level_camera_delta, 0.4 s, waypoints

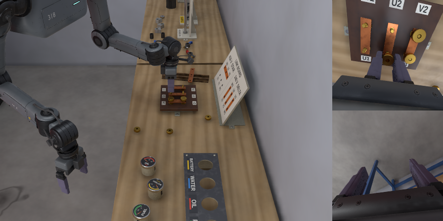R -329 942 888, 0 100 0, 43 0 90, 94. L 13 900 1415, 0 100 0, -2 0 -100, 26. Base. Camera 1775, -1 59 81, 100 1 0

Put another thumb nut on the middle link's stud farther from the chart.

R500500500 L500501501500497500474 B500500500
